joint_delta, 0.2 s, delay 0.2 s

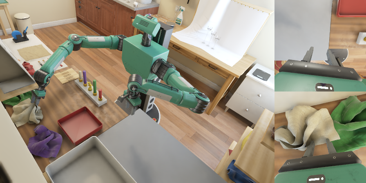R joints 99 18 -116 53 -84 55 -144, 873 -187 816, 45 1 -89, 1 -100 -1, 41. L joints 115 63 -95 112 106 -101 40, 503 333 972, 1 0 -100, -17 -99 0, 48. Torso joints 464. Base. Camera 1012 760 1727, -58 -46 -67, -71 69 14

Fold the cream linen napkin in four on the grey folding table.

R498500499501498497502492 L500499500499500500500500 B500500500
